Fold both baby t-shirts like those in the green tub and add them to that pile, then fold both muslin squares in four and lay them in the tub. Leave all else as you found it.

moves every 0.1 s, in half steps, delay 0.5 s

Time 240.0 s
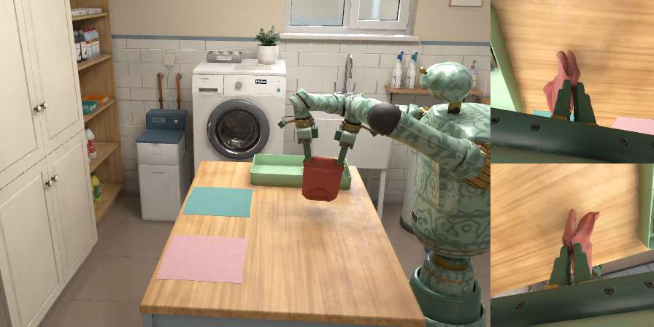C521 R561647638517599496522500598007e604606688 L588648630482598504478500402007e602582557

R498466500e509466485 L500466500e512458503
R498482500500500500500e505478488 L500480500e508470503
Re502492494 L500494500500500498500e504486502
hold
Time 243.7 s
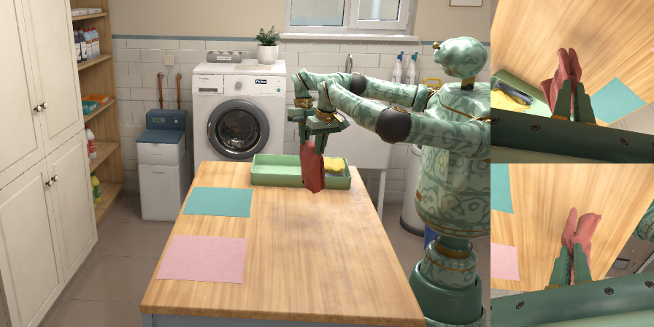C521 R556632636506598484594500533006e609588689 L564633609494599516406500467006e601586537

R501498492500522500500 L481498491500522502500
R502498494498516500500 L488500495500516500500
L494498498
R502498500500502500500
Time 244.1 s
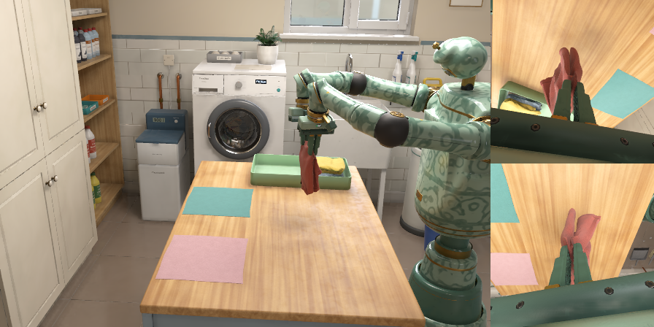C521 R556632634502599483599500512006e610586690 L558633606498599517401500488006e600589539

hold
hold
hold
hold
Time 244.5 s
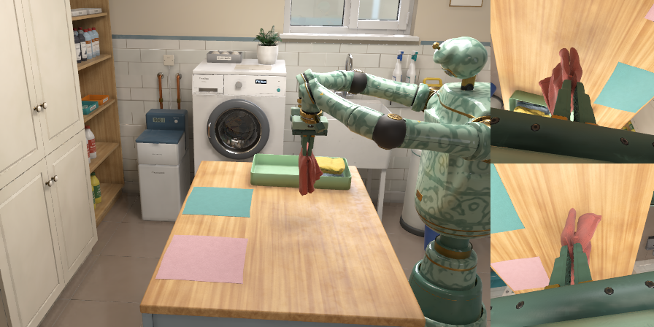C521 R556632632499598482600500498006e610586690 L554633604501598517400501503006e600590541

hold
B500498500
B500493500
B500486500
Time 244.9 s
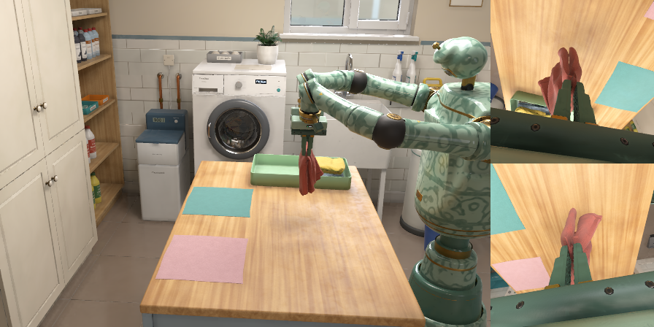C521 R556632632500598483600500497006e610585690 L554632604501599517400500502006e600590541

B499478500
B499470500
B500463500
B499457500
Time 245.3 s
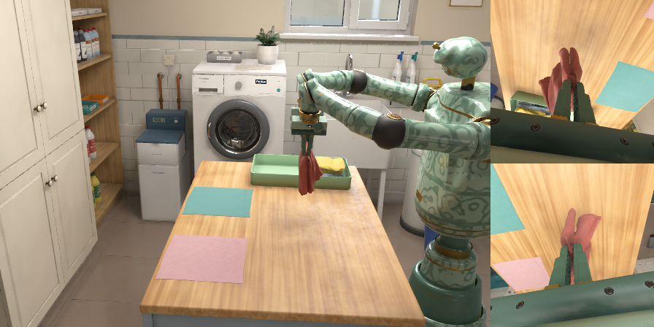C521 R557632632500598483600500497006e610585691 L554632605501598517400500502006e600590542

L500500502 B499453500
R502498500 B499448500
B499445500
B499441500
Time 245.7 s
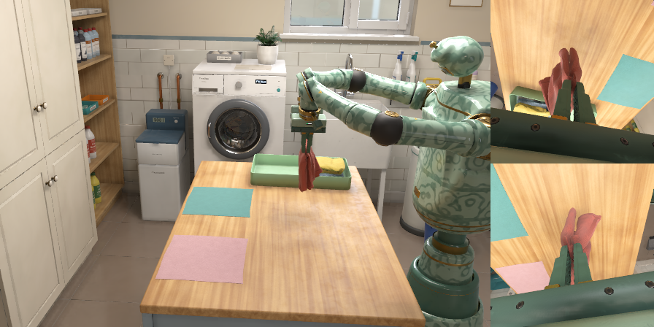C521 R558632644500599483600500497006e611585704 L555632616501598517400500502006e601590555

B499441500
B499441500
B499442500
B499445500
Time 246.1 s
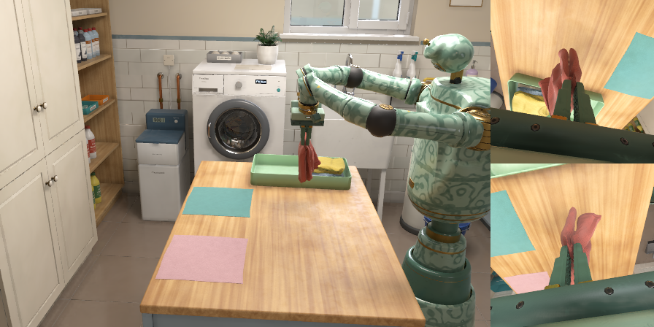C521 R559632665500598483600500497006e613585726 L557633637501598517400500502006e603590577

B499447500
B499452500
B499458500
B499463501
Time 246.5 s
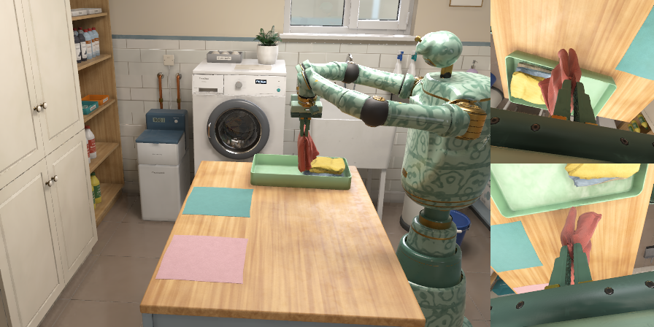C521 R561632692500598482600500497006e615585752 L559633664501599517400500502006e605590603

B499471500
B500478500
B500487500
B500494500
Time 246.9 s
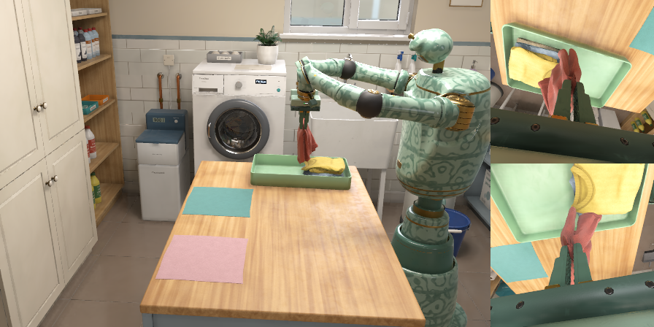C521 R563632714500598482600500497006e617585774 L561633686501599517400500502006e607590625

hold
hold
hold
hold
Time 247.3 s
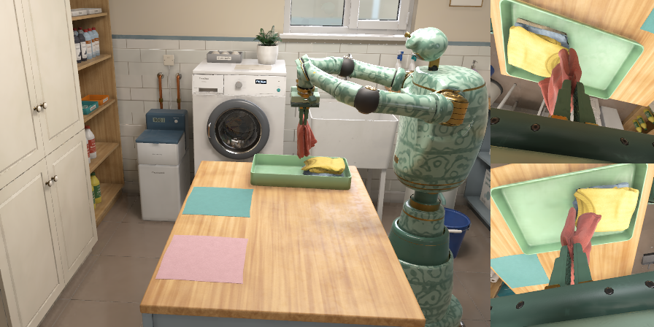C521 R564632726500598482600500497006e618585784 L562632698501599517400500502006e608590634

hold
hold
hold
hold
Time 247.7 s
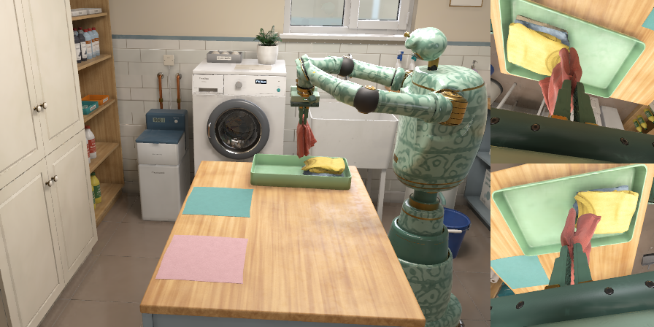C521 R564632726500598483600500498006e618585784 L562633698501598517400500502006e608590635

hold
hold
hold
hold
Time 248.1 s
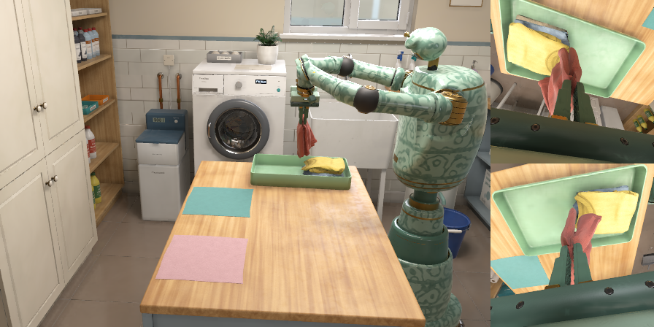C521 R564632726500598483600500497006e618585784 L562633698501598517400500502006e608590635

R492506501 L492506501
R482514503 L482514503
R474524504 L474524506
R472532506 L470532506
R478540505 L478540505
R486544503 L486544505
R492546503 L490546505
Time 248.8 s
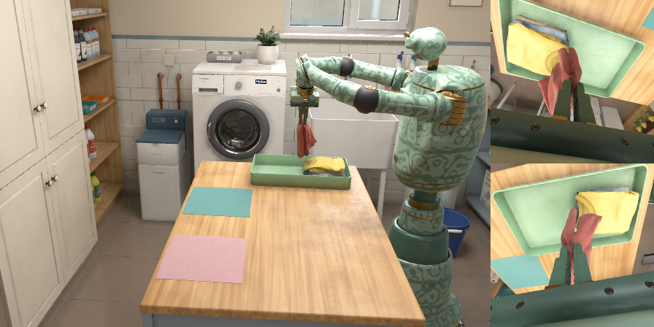C521 R563633726500598483600500497006e617587783 L561634698501599517400500502006e607591636

R496544502 L496544502
R508530501500500506500 L508530499500500506500
R524514498501500512500 L522514497501500512500
R544506497501502514500 L542504495501500514500
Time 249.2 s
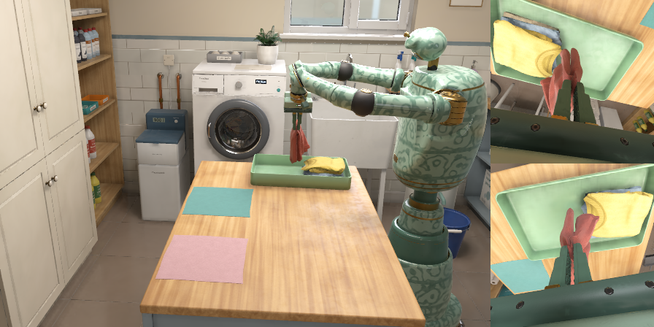C521 R558641727500598482600500498006e616592779 L555642700501599517400501502006e606597641

R558504496501502512500 L558504494501500514500
R558504496501500512500 L558504496501502512500
R554504496501500512500e517486541 L554504496501502512500
R552502497501500512500 L552504495501500512500
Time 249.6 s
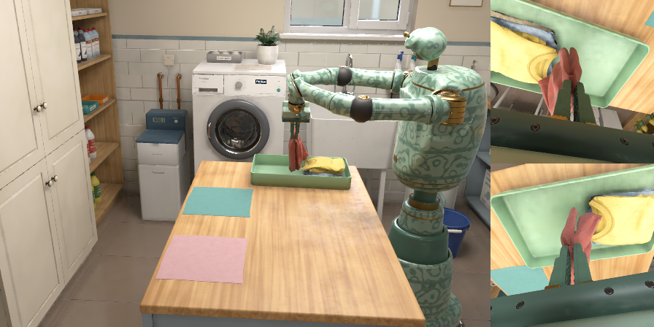C521 R558649728497598483600503498006e616596784 L555650700498598517400498502006e607601637

R552500497501500512500 L550502495501500512500
R552502497501500512500 L550502495501500512500
R548502499501500512500 L548502495501500512500
R538502498501500510500 L538502498501502510500
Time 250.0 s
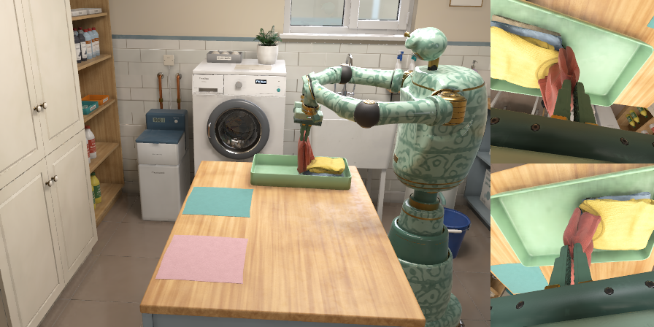C521 R571651727485598484599514497006e620594795 L568651699486597518401485503006e609602625

R526500498500500506500 L528500498500502506500
R514500499
L504500500500500502500
hold
